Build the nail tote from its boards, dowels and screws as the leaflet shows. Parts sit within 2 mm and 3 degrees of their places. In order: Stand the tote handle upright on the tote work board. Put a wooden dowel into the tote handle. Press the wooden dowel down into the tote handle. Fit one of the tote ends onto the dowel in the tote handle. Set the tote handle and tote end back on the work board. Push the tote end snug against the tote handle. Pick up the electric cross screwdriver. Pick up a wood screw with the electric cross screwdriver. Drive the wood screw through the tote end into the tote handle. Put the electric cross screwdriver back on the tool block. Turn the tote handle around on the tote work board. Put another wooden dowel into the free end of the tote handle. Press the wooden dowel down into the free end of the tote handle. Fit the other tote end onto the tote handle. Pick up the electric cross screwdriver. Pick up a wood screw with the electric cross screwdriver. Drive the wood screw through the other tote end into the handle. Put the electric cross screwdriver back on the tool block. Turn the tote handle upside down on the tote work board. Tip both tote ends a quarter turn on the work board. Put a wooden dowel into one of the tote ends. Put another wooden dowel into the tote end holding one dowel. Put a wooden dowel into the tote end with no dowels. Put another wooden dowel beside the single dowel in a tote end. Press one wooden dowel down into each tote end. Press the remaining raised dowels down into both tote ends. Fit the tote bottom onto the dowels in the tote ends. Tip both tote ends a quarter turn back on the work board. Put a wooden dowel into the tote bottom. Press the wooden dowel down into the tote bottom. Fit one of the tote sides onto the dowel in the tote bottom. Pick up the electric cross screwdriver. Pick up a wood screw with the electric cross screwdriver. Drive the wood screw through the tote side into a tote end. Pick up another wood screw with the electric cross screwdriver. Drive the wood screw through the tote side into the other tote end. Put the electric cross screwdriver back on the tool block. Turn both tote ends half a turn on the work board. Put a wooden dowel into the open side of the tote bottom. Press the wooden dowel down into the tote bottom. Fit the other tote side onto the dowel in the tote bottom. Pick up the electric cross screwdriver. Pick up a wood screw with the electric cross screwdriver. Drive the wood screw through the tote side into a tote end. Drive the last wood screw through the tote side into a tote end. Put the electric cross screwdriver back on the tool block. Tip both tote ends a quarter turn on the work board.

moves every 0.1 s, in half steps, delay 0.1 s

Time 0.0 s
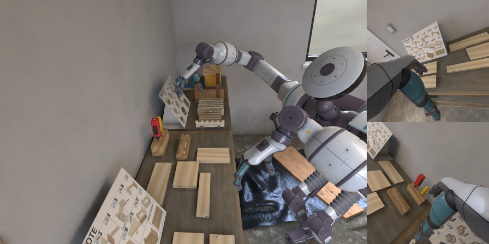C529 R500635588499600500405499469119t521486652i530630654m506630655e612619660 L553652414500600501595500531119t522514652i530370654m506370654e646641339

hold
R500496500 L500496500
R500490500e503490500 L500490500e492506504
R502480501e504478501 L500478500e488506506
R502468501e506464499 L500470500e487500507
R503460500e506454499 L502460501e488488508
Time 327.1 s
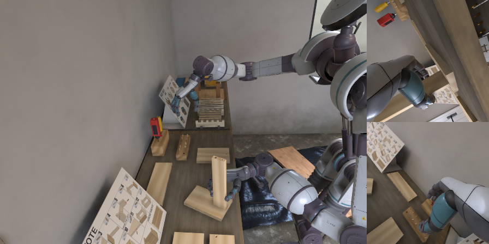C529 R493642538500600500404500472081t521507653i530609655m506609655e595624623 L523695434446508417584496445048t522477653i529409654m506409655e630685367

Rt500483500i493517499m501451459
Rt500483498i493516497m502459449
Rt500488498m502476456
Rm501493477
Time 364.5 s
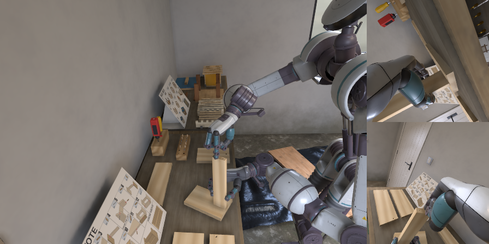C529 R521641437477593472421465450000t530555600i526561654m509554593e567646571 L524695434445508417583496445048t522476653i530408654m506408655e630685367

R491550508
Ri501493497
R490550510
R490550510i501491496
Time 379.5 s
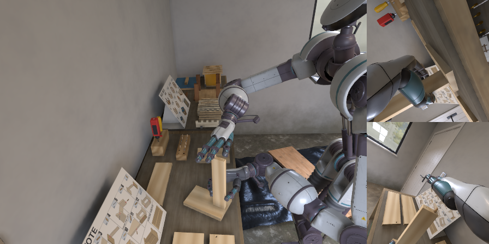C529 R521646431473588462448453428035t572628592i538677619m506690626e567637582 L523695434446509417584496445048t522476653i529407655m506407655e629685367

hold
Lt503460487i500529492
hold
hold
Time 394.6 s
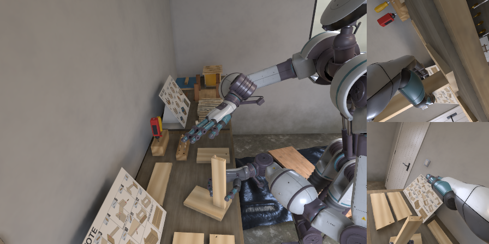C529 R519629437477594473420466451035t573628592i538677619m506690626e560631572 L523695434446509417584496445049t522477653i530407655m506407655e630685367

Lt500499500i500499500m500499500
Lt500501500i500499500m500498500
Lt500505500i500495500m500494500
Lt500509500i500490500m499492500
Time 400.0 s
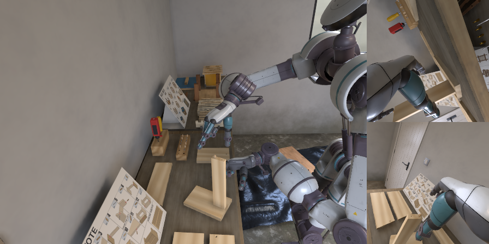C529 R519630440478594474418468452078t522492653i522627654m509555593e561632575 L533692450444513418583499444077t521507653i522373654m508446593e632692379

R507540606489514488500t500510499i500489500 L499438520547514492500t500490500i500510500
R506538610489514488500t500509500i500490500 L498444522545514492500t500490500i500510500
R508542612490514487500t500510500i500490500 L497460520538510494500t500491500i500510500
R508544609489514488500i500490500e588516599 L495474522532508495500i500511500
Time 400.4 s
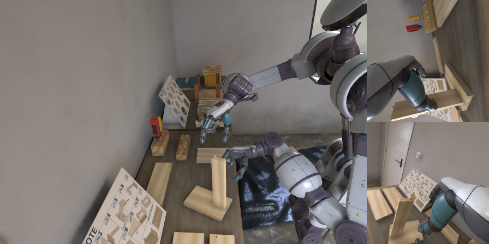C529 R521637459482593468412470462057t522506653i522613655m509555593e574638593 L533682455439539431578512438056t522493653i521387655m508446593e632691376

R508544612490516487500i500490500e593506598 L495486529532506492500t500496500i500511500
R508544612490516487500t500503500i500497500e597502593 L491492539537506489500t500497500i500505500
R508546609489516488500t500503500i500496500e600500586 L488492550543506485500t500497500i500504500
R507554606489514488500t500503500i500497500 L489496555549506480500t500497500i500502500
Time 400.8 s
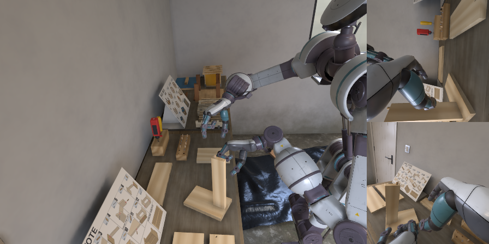C529 R523645481486592463407475474044t522513653i522602655m509555593e592640612 L532679461439557446576523439043t522486653i521399655m508446593e631692379

R507560603489514488500t499500500i500499500 L486492558552506480500t500492499i501510499m500500498
R507564600490516487500t500510499i501490499m500500498 L486492558553504479500t499500500i500501500m500500499e492514542
R508570596490516487500t500501500i500499500m500500499 L485494557553502476500t500496500i500504500e488514547
R506570595489516488500t500505500i500495500 L484494559551498475500t500502500i499496500m500500501e489516555
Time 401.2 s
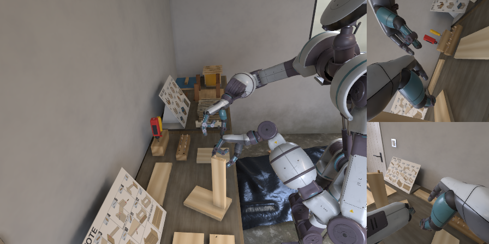C529 R525657502489590457403481486040t521517653i522598655m509555593e613640627 L530679474447580472578532446034t521480653i522406654m508446592e630695387

R506572597489516488500t500497500i499504500m500500501 L482496557551496472500e491518565
R506572597489516488500 L482496560549496470500t500502500
R508574596489514488500 L483498556547496471500
R507572593489514488500 L485498554543494473500
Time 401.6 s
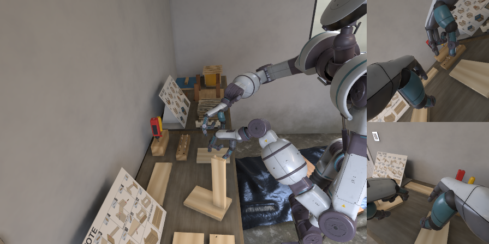C529 R526671521491587451401489498037t522519653i522597655m509555593e632635637 L527678487465594502585533460037t521482653i521402654m508446593e627699400

R506570595489516488500e560462530 L485502547537492473500e490506551
R508572589490516490500 L487506541534492474500e477498520
R506570572492512491500 L488518534533492472500e477494500
R504566549495508493500 L489532530534490468500e486494489
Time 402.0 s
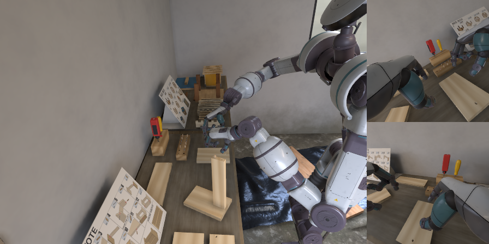C529 R528685540492583445400497509039t522518653i521598655m509555593e644628643 L525679498482595526593525472038t521482653i521402654m508446593e625700410

R501550527498504496500 L488548524536488468500e508502499
R501534511 L488556518536488468500e516502493
R502518501 L493566515531490471500e521502481
L494558511523492480500e518500481
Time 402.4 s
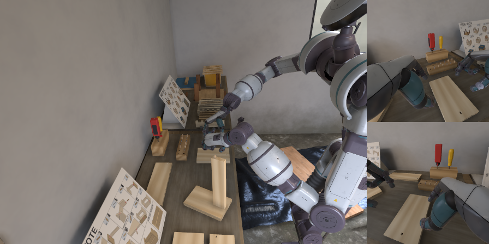C529 R528696546494582443401501512039t522518653i521598655m509555593e648628644 L524687505500588548598509484038t521482653i521402654m508446593e625700409

L498548506513496490500e520502491
L500534503
L499514502
hold
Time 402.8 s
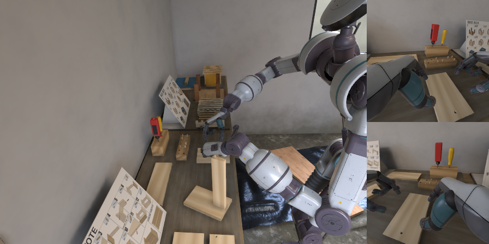C529 R528696546493582443401500512039t522518653i521598655m509555593e648629644 L523696507506582557599501488038t521482653i521402654m508446593e628700406

hold
hold
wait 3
R500498500
hold
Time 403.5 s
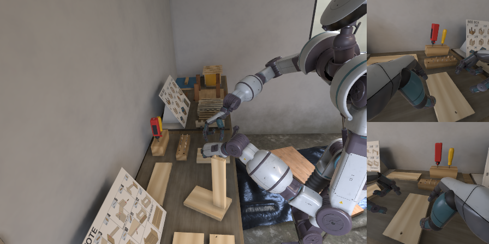C529 R528696546493582443401500512039t522518653i521598655m509555593e648629644 L523697507506582557599501488038t521482653i521402654m508446593e628700406

hold
hold
R499512502 L501512498
R497526503 L500524497500498497500
R496542505 L500540497
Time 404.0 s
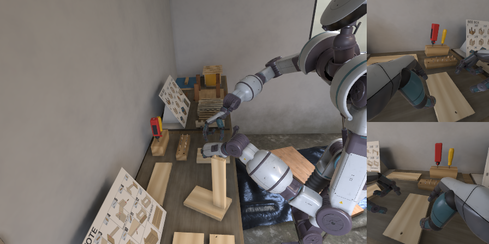C529 R528696547493582444401500512039t522518653i521598655m509555593e647629644 L523698507506582557599501488038t521482653i521402654m508446593e629700406

R496544505 L500542497
R497542503 L501542498
R500534500 L501534498
R500526497 L500524503
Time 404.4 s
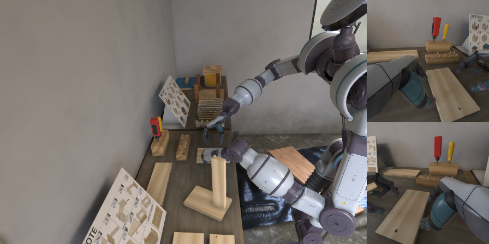C529 R528705547494582443401500512039t522518653i521598655m509555593e647632642 L523706506507582557599500488038t521482653i521402654m508446593e632701405

R500518497500500500500 L501518506
R499510492 L501510508
R498504490 L501504511
R499502489 L501498511
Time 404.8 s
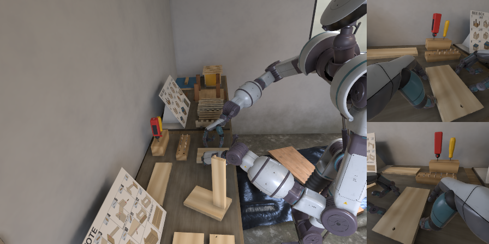C529 R528709547494582443401500512039t522518653i521598655m509555593e647635641 L523710507507582557599500488038t521482653i521402654m508446593e633701406

R499500492 L501498508
hold
Lt502500500
Li501500501
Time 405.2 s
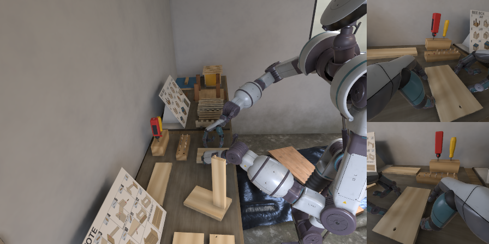C529 R527709546494582444401501512039t520517653i521598654m509555593e647636640 L523710508507582557599500489038t520483653i521401654m508446593e633701407

Rt502500501 Lt503500501
hold
R500500490 L502500510t504500501i501500500
R500500484t503500500i501500500 L503500515
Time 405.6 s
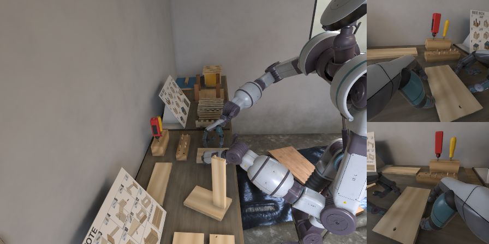C529 R527709546493582444401501512039t520517653i521598654m509555593e647636640 L523710508506582557599500489038t519482653i521402655m508446593e633701407

R498500480 L502500520
R499500479t504500500 L504500521t505500500
R500500477t505500501i501499501 L505500522t506500500
R502500476t506500501 L505500522503502500500
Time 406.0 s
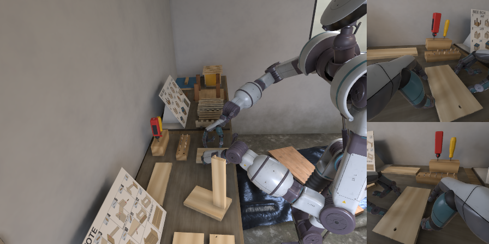C529 R527709546493583445401501513038t518518653i521599654m509555593e647637640 L523710508506583556599500490038t519482653i521401655m508446593e633701408

Rt507500501i502498501 L505500522t508500500i502501500
Rt508499500
Rt509498500 Lt509501500
Lt510501500
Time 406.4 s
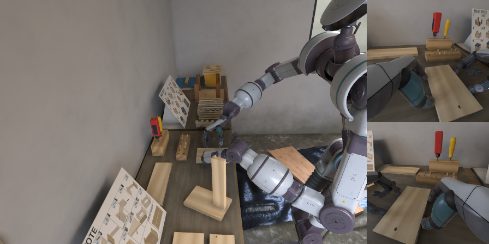C529 R527709546493583445401501514038t518519653i521600655m509555593e647637640 L523710508506583555600499491038t518482653i521401654m508446593e633702408

Rt510498500i502497500
Rt511498501 Lt511500501i502502501
R502500476i503497500
R502494476t512498501 L508492522t512500501
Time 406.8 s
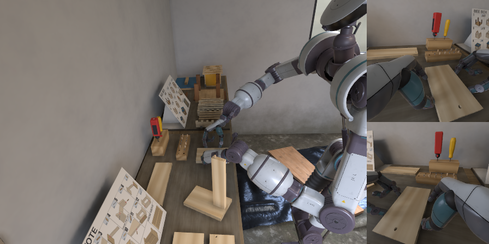C529 R527709546493583445401500514038t518518653i521599655m509555593e647637640 L523710508505583555600500491038t518482652i521401654m508446593e633702408

R502486476t513498501i503496500 L508486522t513500501i503502500
R502472476 L505472522
R502460476t514498500 L505462522t514500501
R501448473t514499500 L505446519
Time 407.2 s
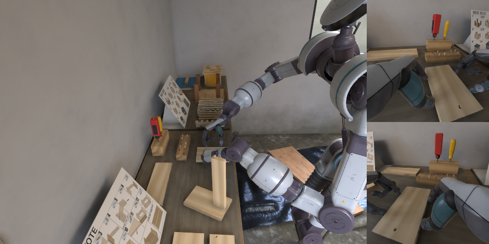C529 R527706546493583445401500513039t518517653i521598654m509555593e647636640 L523707508506583555600500490038t518483653i521402654m508446593e632701408

R501438470494498501500t515499500 L505438517504506498500t515499501
R502424466494502501500 L500424513506508499500t515499500
R502412463494504501500t515500500 L496416512506510499500t516499500i503501501
R501406460494504501500t516500500e485484503 L495408509506512499500
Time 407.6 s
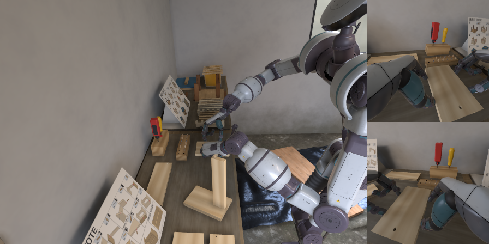C529 R527695545492583445401500515039t519517653i521598654m509555593e647632642 L522695507507583555599500488038t519483654i521402654m508446593e626700409

R500402459494506501500i503497500 L494404508503512500500
R501400457494506501500t517500501 L494402508504512498500t517499500
R503402458494506501500i504497501 L494404508504512498500
R501402460494506501500t517501501 L495404509504512498500t518498500
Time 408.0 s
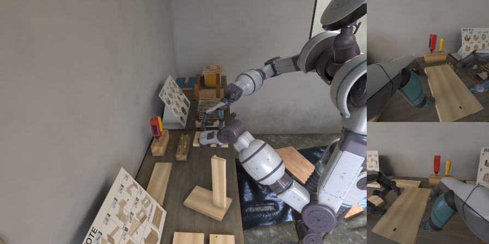C529 R527676542489584446402500521039t519517653i521598654m509555593e645627644 L520676505510583554598500482038t519483653i521402655m508446593e613696408

R500402459494506501500 L495404509504512498500
R500402459494506501500e459496493 L497402507504510498500i504500500
R500400459494506501500e455496492 L495404506504510498500
R500402459494506501500i504497500e450498488 L495404506504512498500t518497500
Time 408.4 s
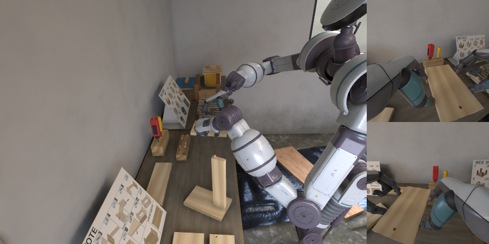C529 R527657539485583447404500526038t520518653i521598655m509555593e641624644 L517657502514583554597500476038t519483653i521402655m508446593e597690408

R498402458494506501500e446502485 L494404508504512498500
R498408455494506501500t517501500e437504480 L493408505506510499500i504500501
R495416449494506501500 L493416499506510499500
R489438434494506501500 L487440482504510498500
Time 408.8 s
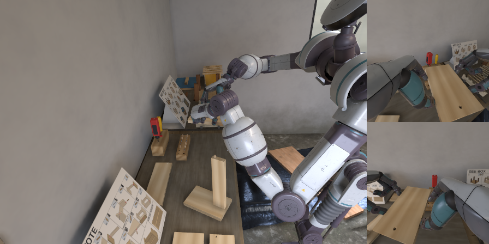C529 R526637535482583448405500532038t520518653i521599655m509555593e632621643 L514638499517583553595500470039t519483653i521402654m508446593e582681410

R480456417496506502500i505496500 L479458465504510498500
R473482399497506500500t517500499 L470486448504510498500t518496500
R468496387496506502500i505495500 L466498437504510498500
R464504382496506502500t517499500e382548408 L463506431504510498500
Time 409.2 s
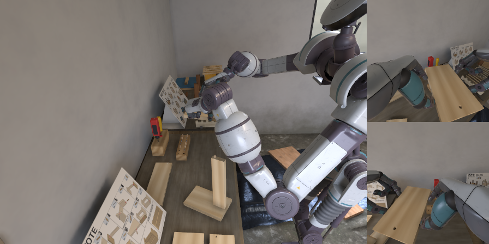C529 R523628524479583449408500538038t520518653i521600654m509555593e615627634 L509628489521583551593500463038t519483653i521402655m508446593e574674405

R466506383496506502500t517499500e387540404 L466506431506510499500t519496500
R468504384496506502500i505494501e394534399 L467506432506508499500
R468506384494506501500i505494501e400534394 L467506432504508498500i505500501
R465504384496506502500i505493501e407526392 L464504433503508500500
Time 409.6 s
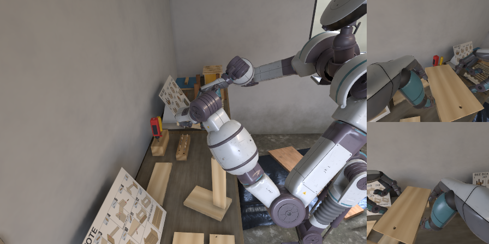C529 R517629506476583450410500544039t521518653i521600654m509555593e594634618 L500629472524583550591499457038t519483653i521402655m508446593e574671395

R463506383496506502500t516499501e414522390 L464506433504508501500
R463504383496506502500e421518388 L464508433506508499500t519495500i504500500
R466504383494506501500t516499501i506493500e428514388 L466508434504510498500e502472443
R466504386494506501500e436510392 L469508437503508500500e503468438
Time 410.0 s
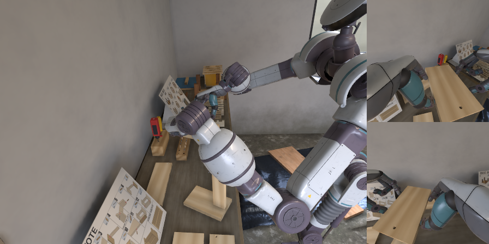C529 R510629487473583452413500549038t521518653i521599655m509555593e578637599 L492629454528583549588499452038t519483653i522402655m508446593e573666387

R468504392496506502500t516498500i506493500e445506399 L472508442503508500500
R475502413i506493500e460504419 L480508461
R482502437496500502500e474504443 L488506483506504499500t520494499i504499500
R489502460i506492500 L499504504t520493499
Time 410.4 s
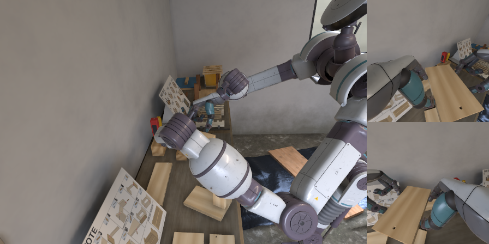C529 R505630470470584454416500554038t522518653i521599655m509555593e567637581 L484630438531583547585499447039t519484653i522403654m508446593e572659377

R493500474t515498500
Li503498501
Lt520492499
Rt514498500 Lt520492500
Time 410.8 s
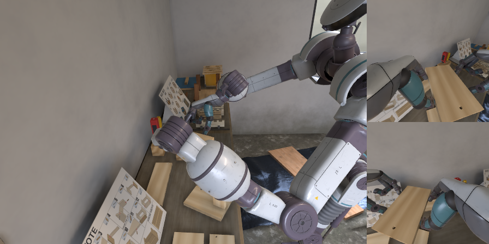C529 R504630468470584454416500555039t522518653i521599654m509555593e565637578 L483630436531583547584499446039t519484653i522402654m508446593e571658376

Lt520492500i503498501
hold
Lt520491500
Ri506491501
R502500476 L516504518
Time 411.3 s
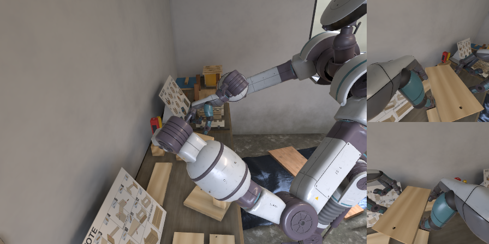C529 R504630468470584454417500555039t522518653i521599654m509555593e565637578 L483630436531583547584499446038t519483653i522402655m508446593e571658376

R511502470 L526506513t520491499
R526504462 L540508504504496501500
R538504453495494503500i505491500 L554508497
R547504448495492503500i505491499e494512472 L563508489504496501500
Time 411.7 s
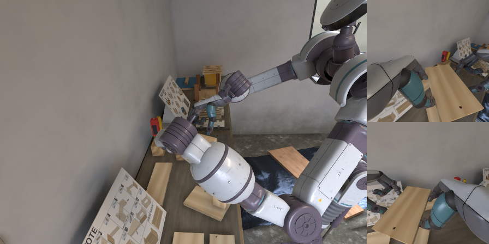C529 R507630466469583454417500555038t522518653i522599655m509555593e565638577 L487631434530583547584499446038t519482653i521402655m508446593e574659374

R548506446496492502500e493510471 L566508489506496499500t521492499
R544508451t513497500 L560512492506496499500t521491499
R536510455496492502500 L554514497506496499500e553526476
R526514462i506490500 L542518503e549516470
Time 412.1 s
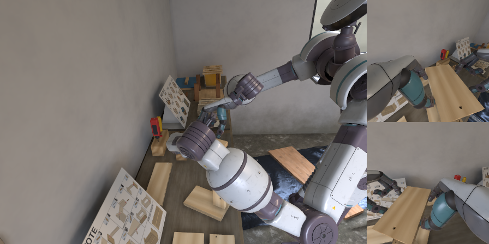C529 R517631460469583454416498553039t522518653i521599654m509555593e564640573 L497632428529583548585501448038t519483653i522402655m508446593e582663369

R512520469 L527522511e540510473
R502520476 L516522518e528508484
R496518479 L510522523
R495512481 L508516525
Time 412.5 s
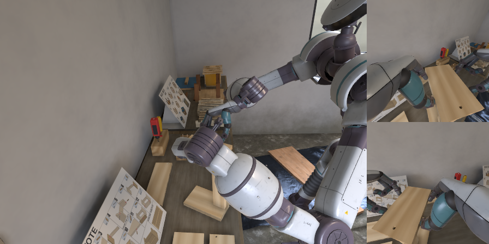C529 R520635458469583454415498553039t522517653i521599654m509555593e565642571 L500635426528583548586501448038t519483653i521402655m508446593e589663362

R496512479 L510514523
R496510479 L511514522t522490499
R496508479i506490500 L511512522
R495506481 L510510523i503498500
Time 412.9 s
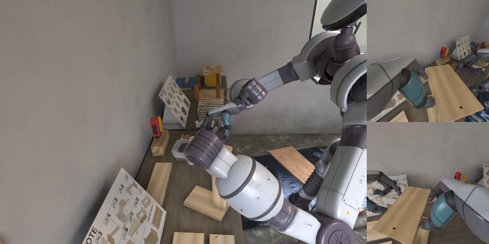C529 R520636458469583453415498553039t522517653i521599655m509555593e566643571 L500637426528583548586500448038t519483653i522402655m508446593e590664362

hold
hold
Ri506490500
hold
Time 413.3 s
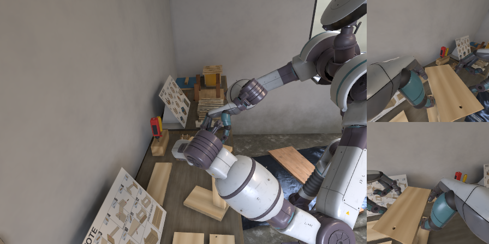C529 R520637458470583453415499553039t522517653i521599655m509555593e566644572 L500637426529583548586500448038t519483653i522401654m508446593e590664362

hold
Rt512499501 Lt522489498
Li502499501
hold
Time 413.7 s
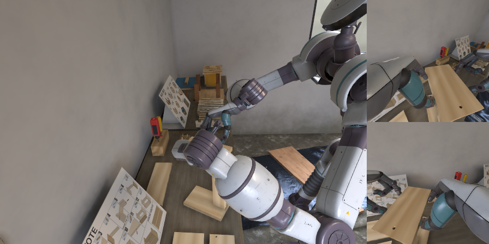C529 R520637458470583453415499553039t522517653i521599655m509555593e566644572 L500637426529583548585500448038t519483653i522401654m508446593e590664362

Ri506489500
R496506479 L508510525t523489499
R496508479 L508512525
R495510478 L508514525
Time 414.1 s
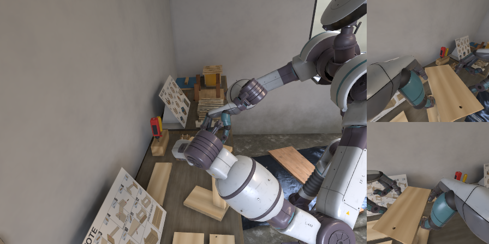C529 R520637458470583453415499553038t522518654i521599655m509555593e566644572 L500637426529583548585501448038t519483653i521402655m508446593e590664362

R493510479 L510514523
Rt511498500 L510514523
Lt523488499
R495506478i506489499
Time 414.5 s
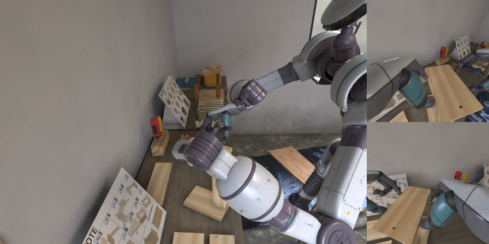C529 R520638458470583453415499552038t522518653i521599655m509555593e567644572 L500638426529583548585501448038t520483653i521402655m508446593e591664362

hold
hold
Lt523488499i503499501
hold
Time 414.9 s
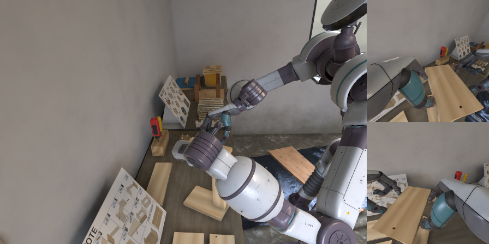C529 R520638458470583453415499553039t522517653i521599654m509555593e567644572 L500638426529583548585501448038t520483653i521402655m508446593e591664362

R495508478 L508514525
R495510478t510498500i505488500 L508518525506496499500i503499500
R495512478 L510520523
R495512478 L510518523
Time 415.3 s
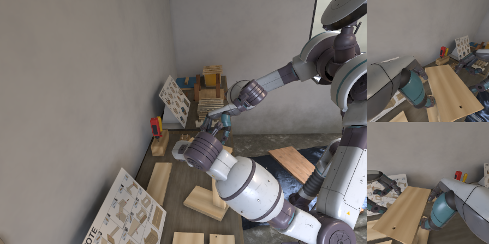C529 R520638458470583453415499553039t522517653i521599654m509555593e567645572 L500638426529583548585501448038t520482653i522402655m508446593e591664362

Lt524489498
R496510479499496502500
hold
hold
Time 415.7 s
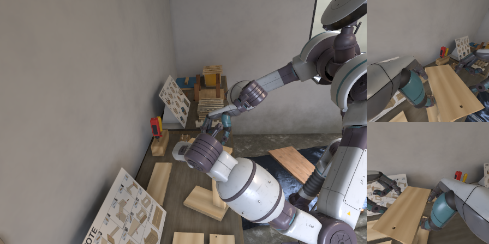C529 R520639458469583453415498553039t522517653i521598655m509555593e567645572 L500639425528583549585501448037t520481653i522401655m508446593e592665362

R495508478
Rt509499501
Lt524490498i502500500
Lt524491498
